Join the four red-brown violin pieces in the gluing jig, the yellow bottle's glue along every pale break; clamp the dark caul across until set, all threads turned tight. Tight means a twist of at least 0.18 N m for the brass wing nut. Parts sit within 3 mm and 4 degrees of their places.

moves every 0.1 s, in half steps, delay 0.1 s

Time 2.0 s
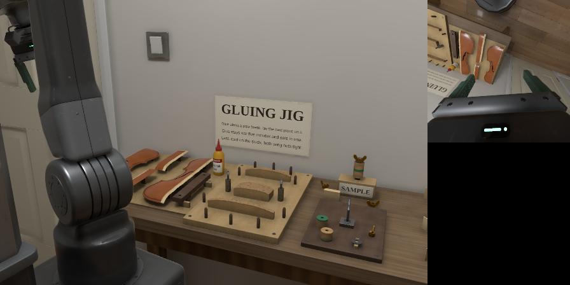C518 R396547516520596520402520504110e429466430

B507465511
B505473509
B503482506
B502491503
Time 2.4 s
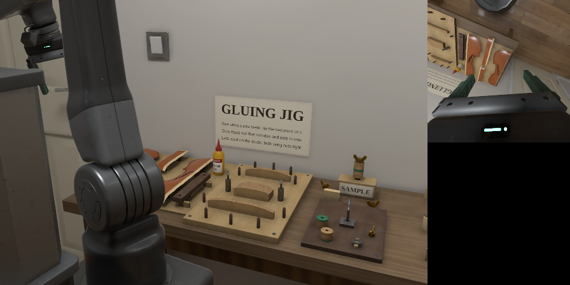C518 R407547509519596520402520501110e444466424

hold
hold
hold
hold
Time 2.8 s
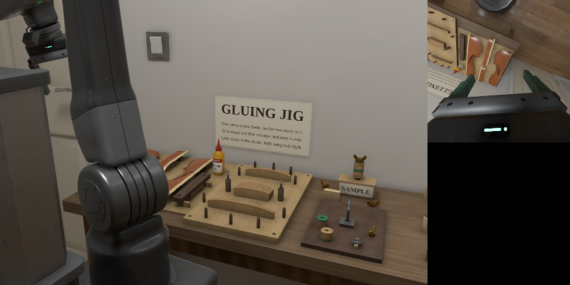C518 R407547509520596520402520501110e445466423

R506500500500502500460
R519504508503514503460
R533508514507528506460
R551512523512548510500
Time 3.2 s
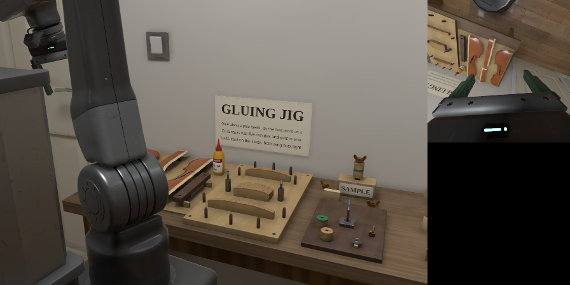C518 R409548510520596520402519508110e445466424

R562516529517566513460
R566518530520576516479
R566516530520580516500
R564516529520584516500
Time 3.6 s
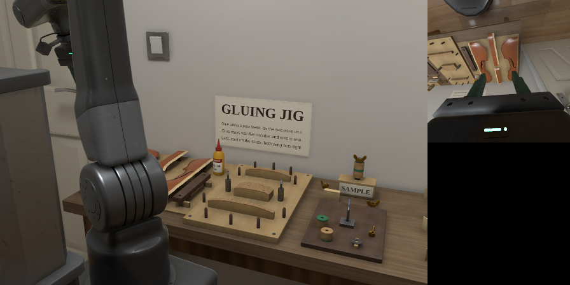C518 R422551516520595522417505555058e447466424

R560516530522584517500
R559514528522584517500
R559514526522584517500
R559516528524582517500
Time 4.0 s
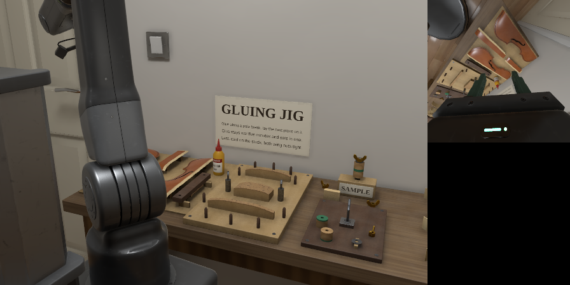C518 R435555522523595524465485593058e448466427

R559516528524582517500
R559514526523582519500
R557514525523582519500
R557514525523584519500
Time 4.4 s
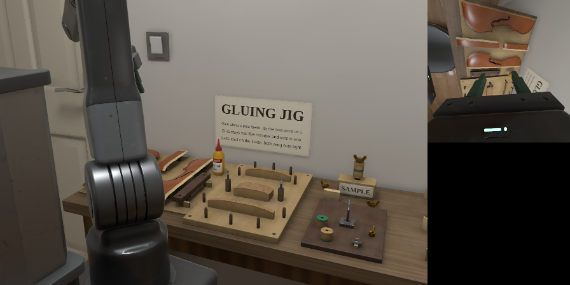C518 R447558528525594525527468591058e449467430

R559514526526584518500
R561514528526582518500
R561516526525582520500
R562516529525582520500
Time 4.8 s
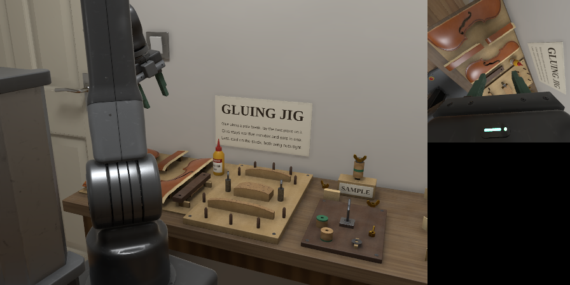C518 R459561534528592526577462551058e450468435

R562516529526580518500
R561516528525574516500
R557514525523564515500
R552512522519552514500
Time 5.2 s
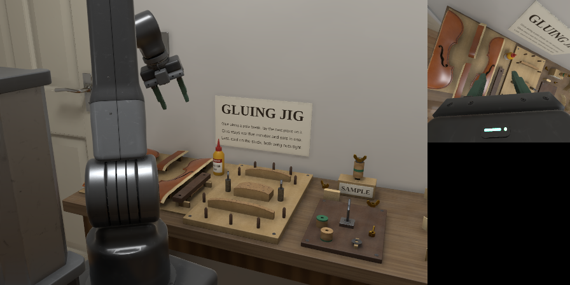C518 R474566541531591527595471488058e452470444

R545510517516542511500
R533508514513530506500
R522504509507518504500
R512502503503508503500
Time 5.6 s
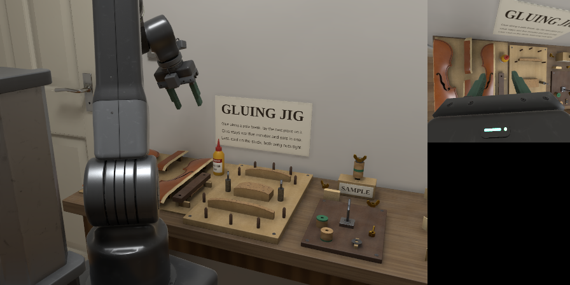C518 R482568545532591527591479464058e454471448

hold
hold
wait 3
R499498496
hold
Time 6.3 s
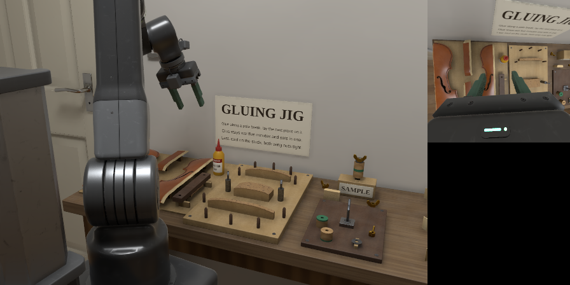C518 R482568545531591527591480463058e454471448

hold
R501498498
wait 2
R501506498e500508500
R501518498e500520500
R501532498e500534500
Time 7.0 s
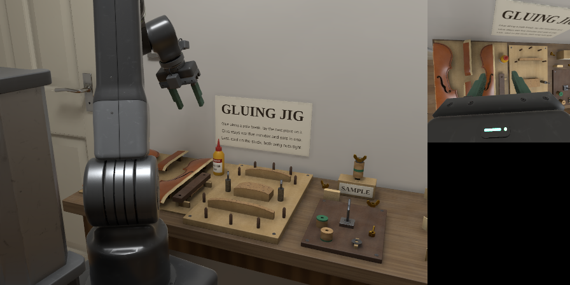C518 R482568545531591527591480463058e454472448

R501544498e499542502
R501554498e498546506
R501548498e499544504
R501540496e500542500
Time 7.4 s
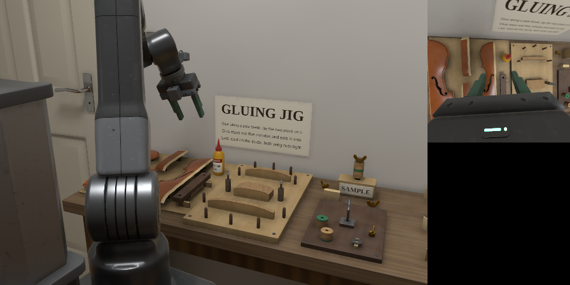C518 R482579545532591527591480463058e454482449

R501538496e500542500
R501542498e499542502
R500540500e499542502
R501538498e500542500
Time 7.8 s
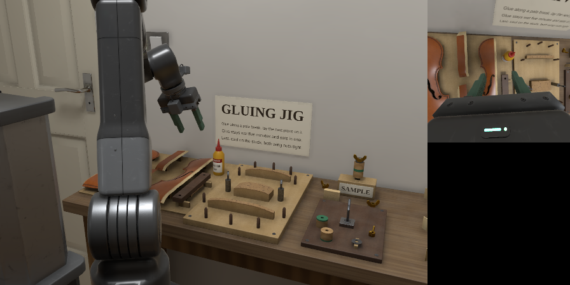C518 R482588545532591527591480463058e454491449

R501538498e499542498
R501540498e500542500
R501540498e500542500
R501534498e499540498
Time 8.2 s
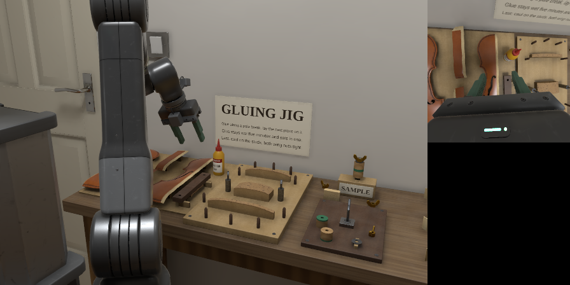C518 R482597545531591527591480463058e454500449

R501520498e500534494
hold
hold
hold
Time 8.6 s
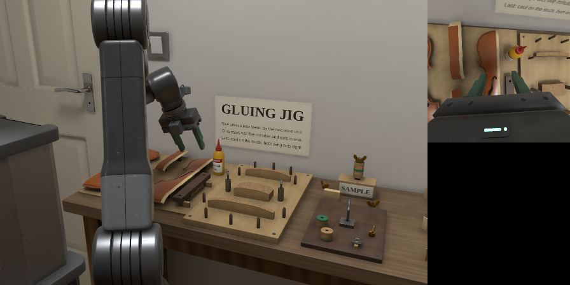C518 R482601545531591527591480463058e454505448

hold
hold
R494520498501502498500
R490538499
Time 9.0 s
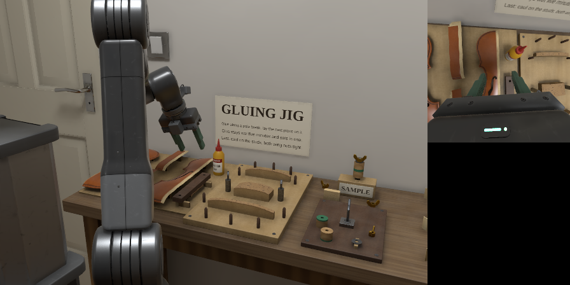C518 R482601545531591527591480463058e454504448

R485550502
R487550502501500498500
R489542501
R494526500
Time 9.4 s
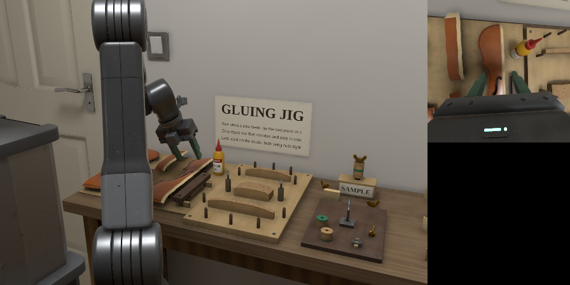C518 R479610545533590527590478462058e453507453

R497512497
R499502498
hold
hold
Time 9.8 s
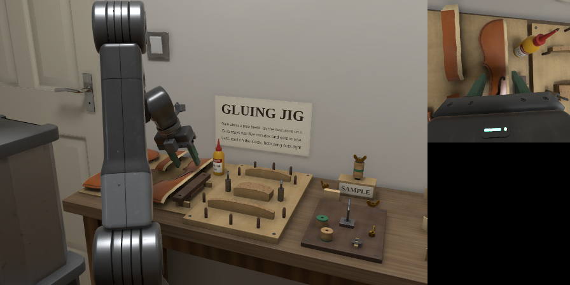C518 R478614545533590527590478462058e452507455

hold
R503510497
R506520495500498500500
R506526495
R506526495
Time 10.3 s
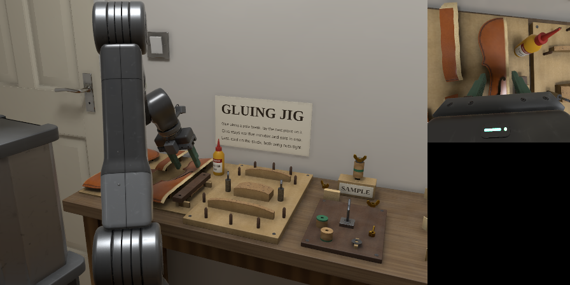C518 R479616545533590527590478463058e452508456

R506522495
R505514497
hold
hold
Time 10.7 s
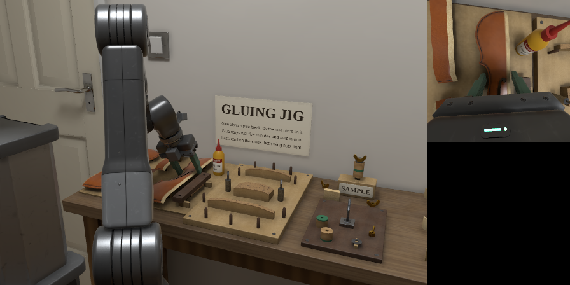C518 R480621545533590527590478463058e453509459

R501500498500500500484
hold
hold
hold
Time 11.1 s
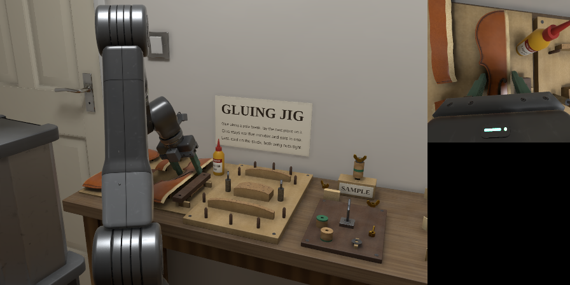C518 R480621545533590527590478463052e453509459

hold
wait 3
R501478498
R501458496
R501438496
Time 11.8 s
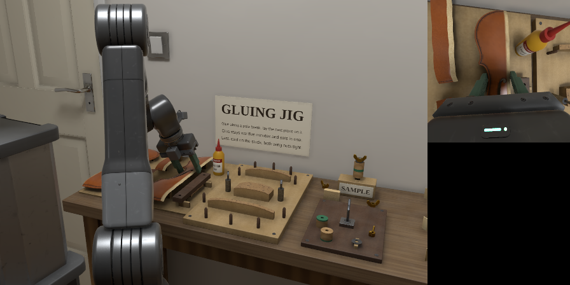C518 R480617545533590527590478463052e453508457

R506424495
R518408489
R531398480
R549402468
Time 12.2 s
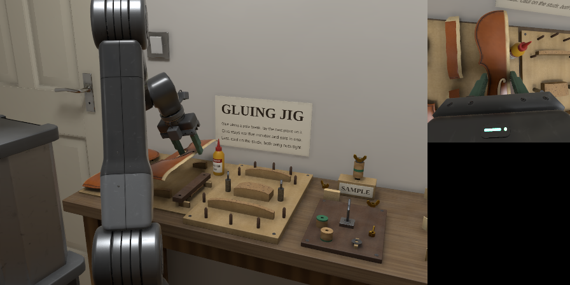C518 R483599543533590528590478463052e455504446

R564416458
R579438450
R589458447
R594484442
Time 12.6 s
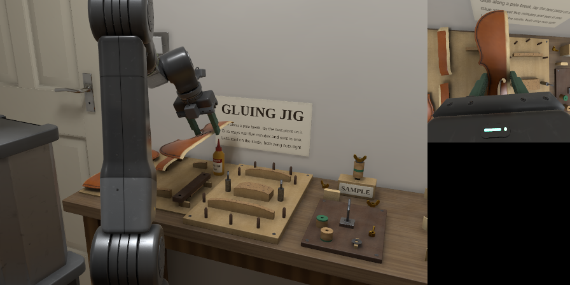C518 R496586534533590528590479463052e458501436

R595508440
R585538446500502500500
R572560454
R551574469
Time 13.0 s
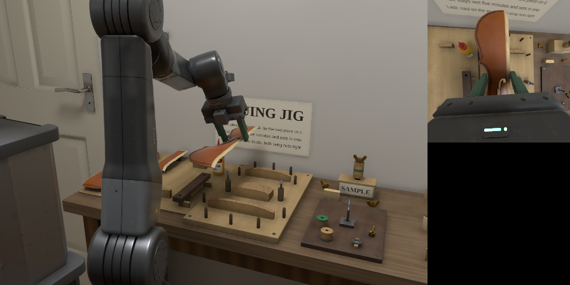C518 R515590522532590528590479463052e461500430

R530578482
R513572491
R501558496
R499540498
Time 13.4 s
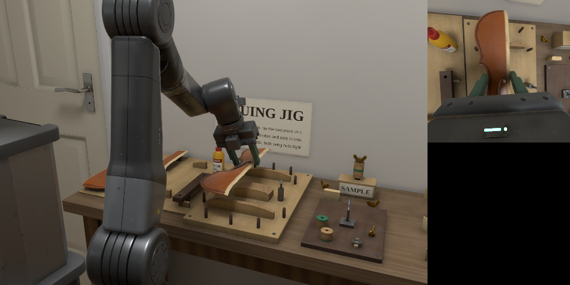C518 R521606519533590527590479462052e465501436

R499526498
R499512498499500502500
hold
R500498500
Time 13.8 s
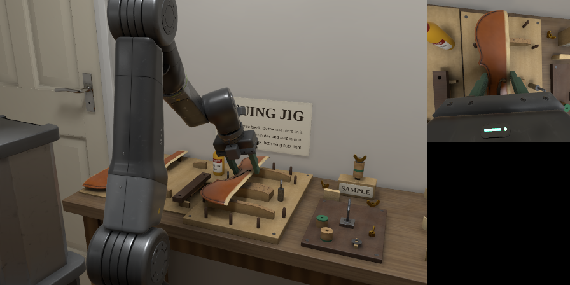C518 R521611519532591527590479462052e466502439

hold
hold
hold
R501510498
R500518500501500498500
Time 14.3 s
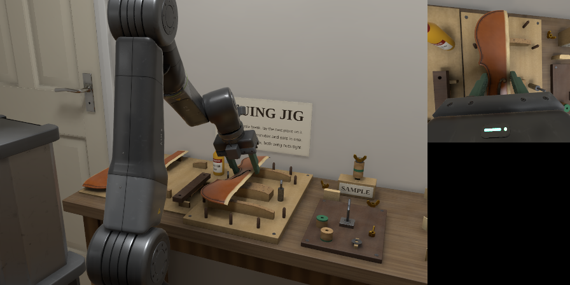C518 R521611519532591527590479462052e466502440

R500522500
R498520499
R498518499
R501514498
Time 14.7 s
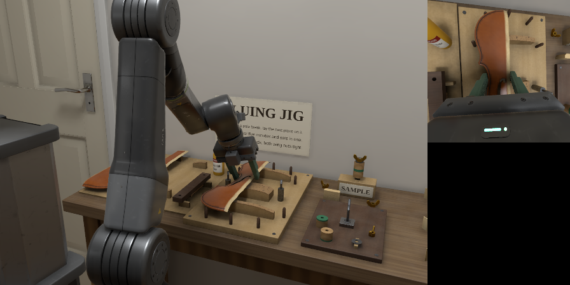C518 R521616519533590527590478462052e467503443

R501506498
R501502498500500500510
R498498499500500500506
hold
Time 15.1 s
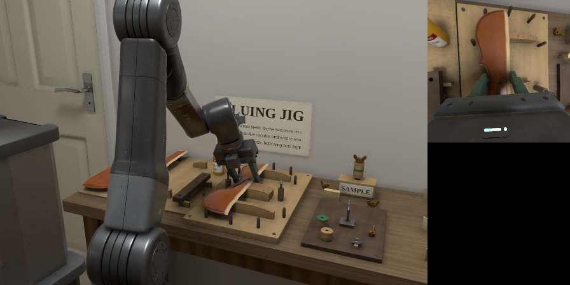C518 R521617519533590527590478462052e467503444

hold
hold
R501500498
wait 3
R494482500
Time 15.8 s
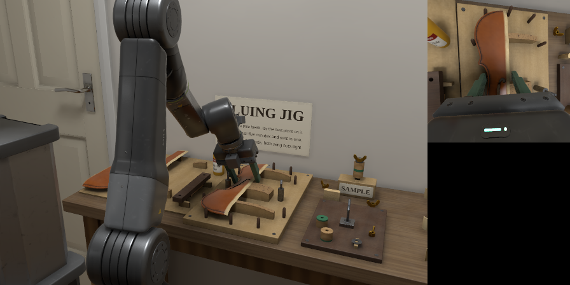C518 R521617519533590527590478462058e467503444

R489464503498498499500
R484452504495494494500
R482452505489486488500
R475458507476470474500
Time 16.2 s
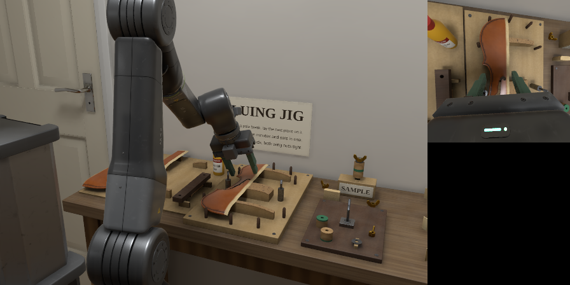C518 R519610520535590526591475466058e465502440

R466472511465458463500
R461482513459450457500
R458488515455448454500
R456494516453446453500
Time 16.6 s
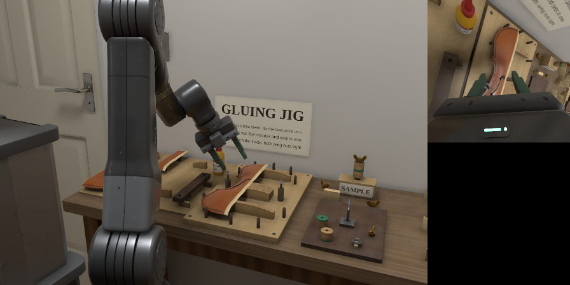C518 R511604522552584516584447505058e461502441

R455498518455446454500
R457500519455446454500
R458502521455446454500
R460504524455446454500
